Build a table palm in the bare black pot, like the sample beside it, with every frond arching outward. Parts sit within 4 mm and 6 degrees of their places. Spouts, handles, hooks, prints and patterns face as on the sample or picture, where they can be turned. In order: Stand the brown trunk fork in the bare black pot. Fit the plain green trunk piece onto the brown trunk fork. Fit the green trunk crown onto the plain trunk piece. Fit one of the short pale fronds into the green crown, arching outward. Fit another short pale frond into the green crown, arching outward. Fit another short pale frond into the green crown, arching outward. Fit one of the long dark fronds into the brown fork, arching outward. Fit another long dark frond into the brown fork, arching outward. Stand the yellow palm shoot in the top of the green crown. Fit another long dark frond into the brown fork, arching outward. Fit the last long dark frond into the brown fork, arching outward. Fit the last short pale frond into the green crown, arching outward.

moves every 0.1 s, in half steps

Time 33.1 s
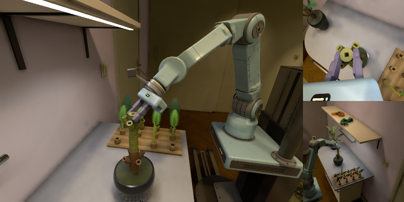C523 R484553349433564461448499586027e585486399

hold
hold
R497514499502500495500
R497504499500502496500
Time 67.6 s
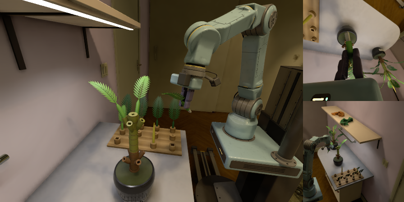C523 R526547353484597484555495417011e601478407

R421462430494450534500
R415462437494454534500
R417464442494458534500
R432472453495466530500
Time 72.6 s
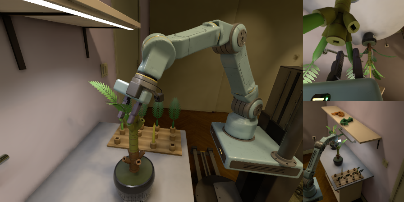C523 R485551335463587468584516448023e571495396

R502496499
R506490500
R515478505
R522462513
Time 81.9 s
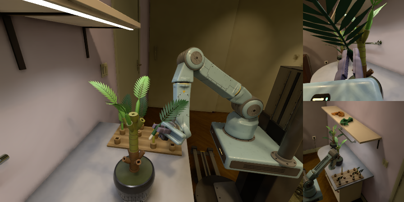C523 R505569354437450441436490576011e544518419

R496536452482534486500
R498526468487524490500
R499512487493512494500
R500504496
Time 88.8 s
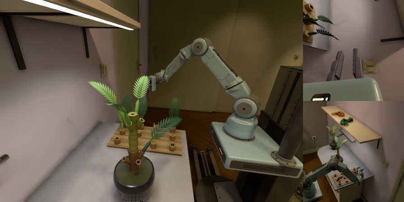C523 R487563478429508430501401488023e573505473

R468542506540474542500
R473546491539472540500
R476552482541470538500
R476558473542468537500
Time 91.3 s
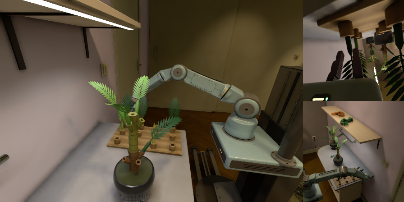C523 R465614452475555420595498469023e544543473

R491516476
R492512484
R492510490
R494504496
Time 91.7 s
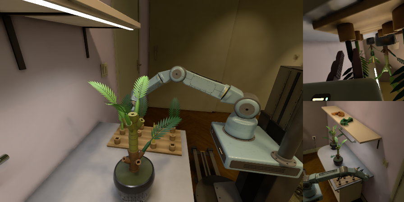C523 R463616449475555420595498469023e543545471

R499500498
hold
R500500500
R498500501500500500477
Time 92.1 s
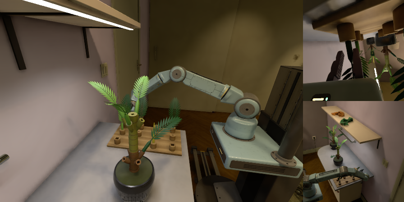C523 R463616449475555421595498469023e543545471

R500500500
hold
hold
hold
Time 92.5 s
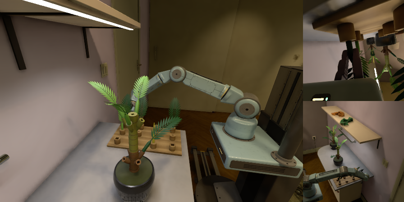C523 R463616449475555421595499469011e543545471

hold
R500498500
R500486500
R501470502
R501452504498500501500
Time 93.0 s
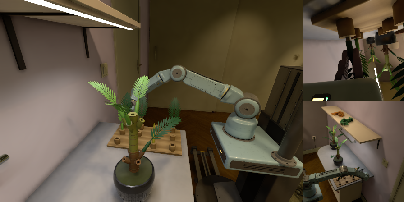C523 R463613449475555420595498469011e543543471

R504442505496498500500
R508422510487494494500
R514406514477490492500
R518394519470486488500
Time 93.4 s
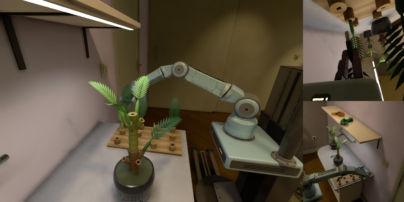C523 R465597451480548415596493473011e546539472

R521390520465484488500
R521390515464484486500
R521386511464484486500
R521384498464482484500
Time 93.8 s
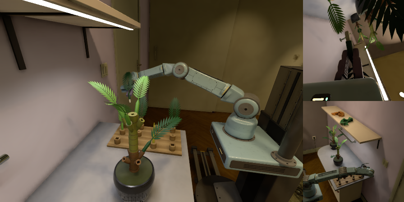C523 R469573454494527404597478487011e547541476

R519388484464480484500
R517396461466478483500
R515410438468478485500
R510430417476480488500e488474458
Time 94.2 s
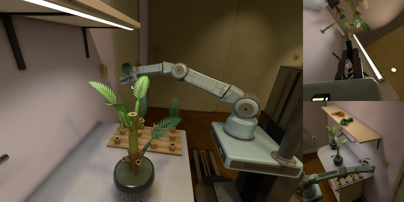C523 R473551447510503401594466509011e545542473

R509448402483480489500e487468449
R506470395490482491500e486472448
R502486394493484492500e486478448
R500492390495486493500e483484445
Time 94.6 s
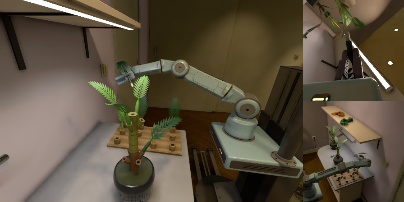C523 R474543425523492403589461524011e542536462

R499496389496486495500e481492441
R501506392497488497500e481498441
R502518394497488499500e482504443
R505532397497490503500e481510447
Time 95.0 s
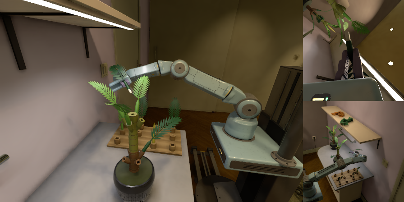C523 R474544401533489406585460534011e538536450

R506548405494492507500e482518453
R508564415494494511500e483524462
R510578427495496515500e484528470
R512590442494500517500e485532478
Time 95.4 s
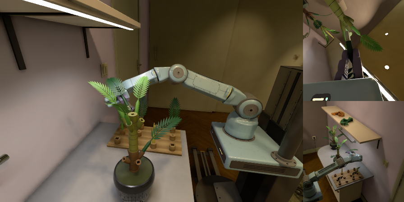C523 R476557383538488408586468540011e534541441

R511596451495502519500
R512592459497502519500
R513584467497502519500
R508564476497500514500
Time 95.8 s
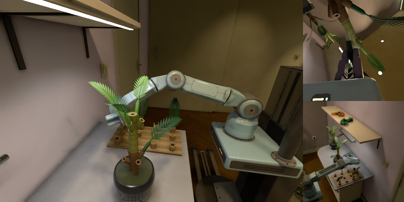C523 R479577373539490408590482540011e531549438

R504542483497500510500
R503522492
R502506499
hold
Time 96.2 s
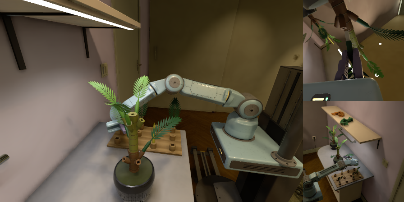C523 R479583371539490409591486540011e530552438

R500500500
R501498497
R498492484
R497484469
R498480458
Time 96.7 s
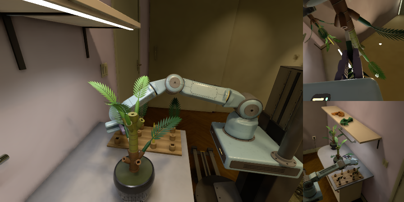C523 R479581368539490409590486540011e530552435

R500482455
R501494465
R505508479
R506512489
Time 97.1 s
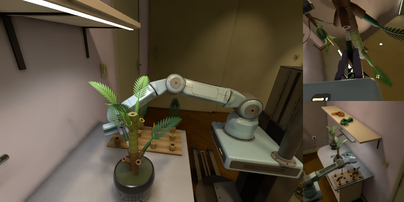C523 R480580360539490409590486540011e530551431

R505512491
R506510493
R505510491
hold
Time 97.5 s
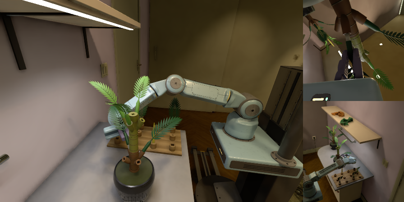C523 R481582359539490409591486540011e530551431

R501504497
hold
R500502500
R500502500
R502506495
R505512491
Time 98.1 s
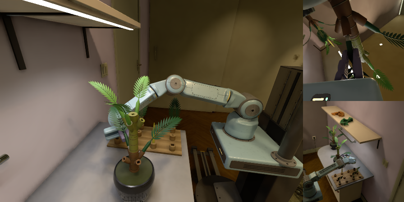C523 R481583358539490409591486540011e530552430

R506514489
R506512489
hold
R503506497
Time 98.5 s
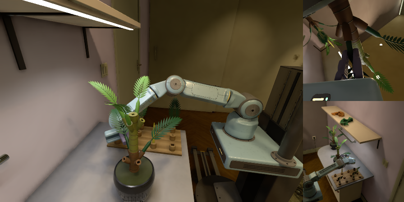C523 R482584357539490408591487540011e529552430

hold
hold
R503502497501500502500
R502500499501502504500e503488497
hold
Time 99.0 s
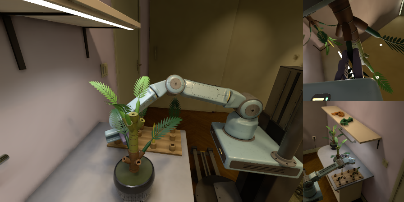C523 R482584357538490408591488539011e530551430

R502500499
hold
hold
R500500500500500500513
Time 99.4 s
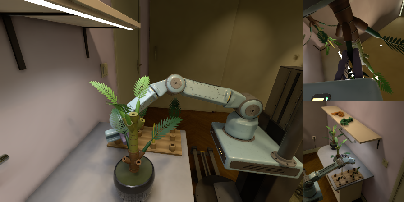C523 R482584357538491408591488539011e530551430

hold
hold
hold
hold
R500500506
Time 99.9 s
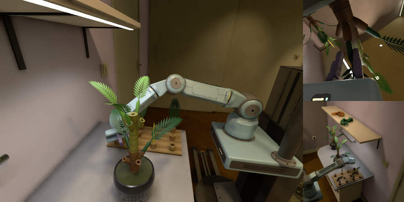C523 R482584357538491408591488539024e530551430

R501500514
R495502530
R488504541501500502500
R491514549513500506500
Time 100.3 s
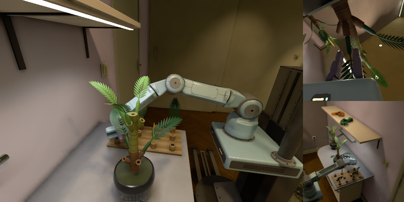C523 R481585364538492408591489539024e530551433

R502526549531502514500
R520528550548504518500
R534526553554506517500
R544508569546510514500e547386511
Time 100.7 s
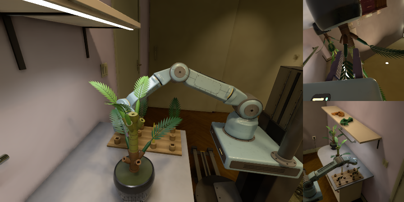C523 R486591375533528410594488531024e535537437

R549490586534512506500e557390520
R552474594524512501500
R551470592518512497500
R550466590516512496500
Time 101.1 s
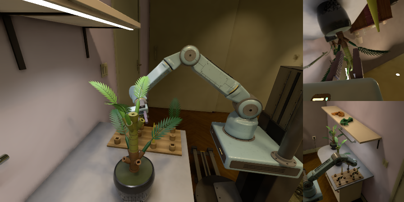C523 R497585395524543413597483519024e548516443

R548468591516512496500
R547492581526508505500
R543524565538504515500
R530552533545500521500
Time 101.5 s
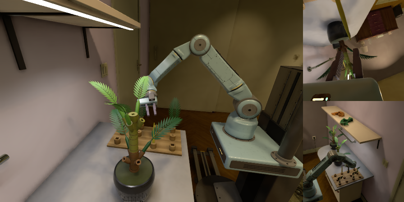C523 R507586411516563424599487509024e560503446

R515568505546496525500e515474445
R505564490538494521500
R502544489528494517500
R500524496514498509500
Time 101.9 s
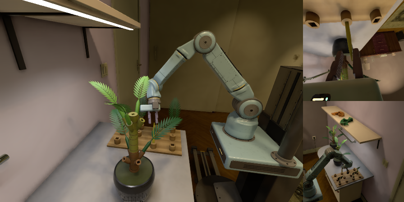C523 R508598410508581442599499511024e562499437

R499508498
hold
hold
R500512489
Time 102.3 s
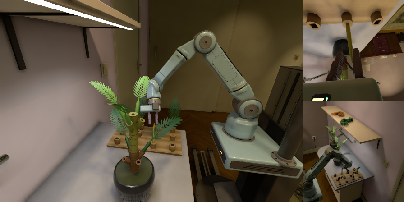C523 R508598410507582443599499511024e562499436

R501524480502500499500
R501532476
R501534476503500501500
R500532478
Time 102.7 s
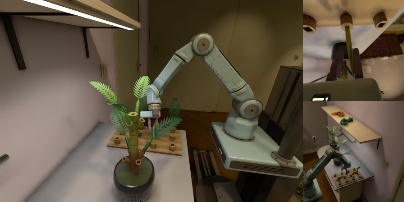C523 R508605405507583444599499511024e559501434

R501526480
R499518486
R496512491
hold
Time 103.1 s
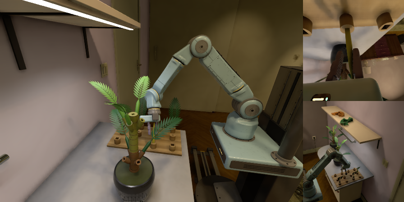C523 R508609402507583444599499511024e556504433

hold
R500500500
hold
R500500500499500498476
hold
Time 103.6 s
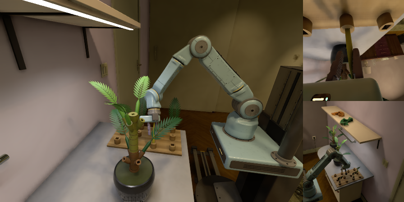C523 R508609402507582444599499511024e556504433

hold
hold
hold
hold
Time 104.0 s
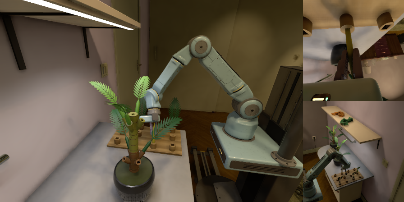C523 R508609402507582444599499511012e556504433

R502498499
R502486499
R500468500
R501452497
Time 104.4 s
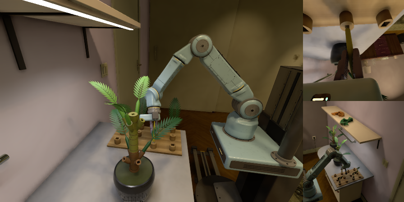C523 R508606402507582444599498511012e558502433

R502442493501502502500
R505426479503510501500e547456473
R510412464502518499500e560448461
R512406454504522499500
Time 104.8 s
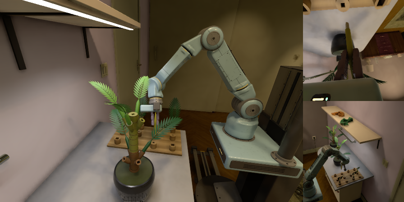C523 R509590398503583444600499504012e568493428

R513402452504524500500
R513402452505524502500
R515402451505526502500
R517402457504526505500
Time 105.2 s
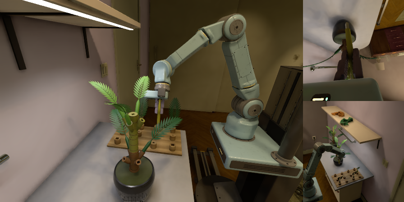C523 R512570388492585448599500485012e585483421

R519400456506528509500
R521402455506530510500
R517404450506532510500
R508412439503532507500
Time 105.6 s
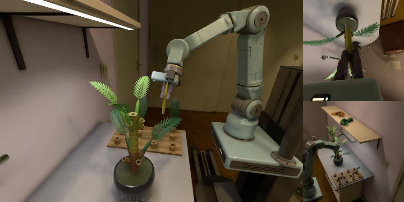C523 R516548378475586456593508464012e603476418

R499420425500534504500
R485436413494534500500
R478448406488532496500
R474458407487528494500
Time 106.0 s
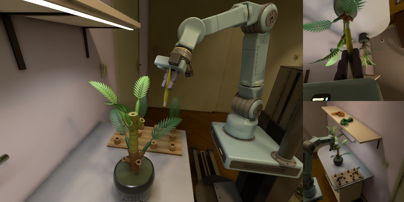C523 R514534360464584460581507442012e605476414

R475464415487526494500
R482474436489520498500
R488484458493514498500
R494490479
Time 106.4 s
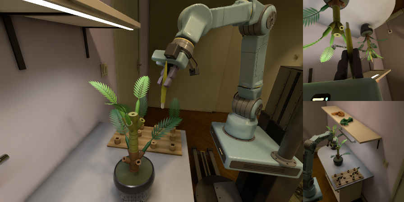C523 R509528346460582460572501430012e600479407

hold
hold
hold
hold
hold
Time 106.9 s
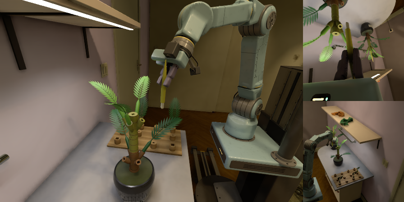C523 R509527345460582460571500430012e600479406

R485502500
R466502500
R448504499
R440504500498500501500
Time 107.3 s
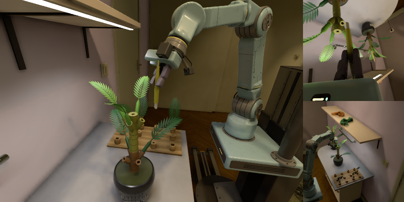C523 R503528345460583460571500430012e594481405

R435506500
R435506500
R448508499500502500500
R461512500
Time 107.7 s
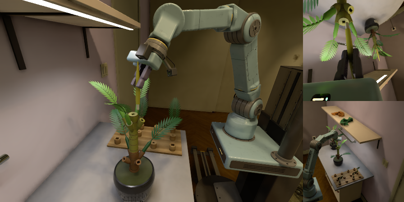C523 R490529344460582459571500430012e583487401

R481516501
R494516500
R502514499
R500514500e502500495
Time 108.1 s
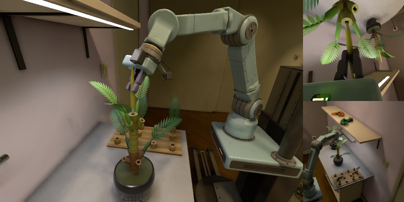C523 R487532345460582460571500429012e581488401

R500514500e502502493
R500514500
R500514500
hold
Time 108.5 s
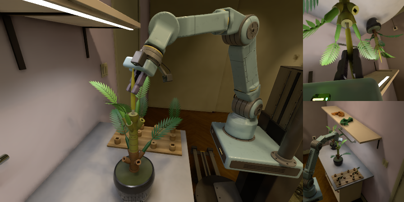C523 R488533345459582459571500430012e582488400

hold
R497516499500500496500
R497520499
R497520499502500495500
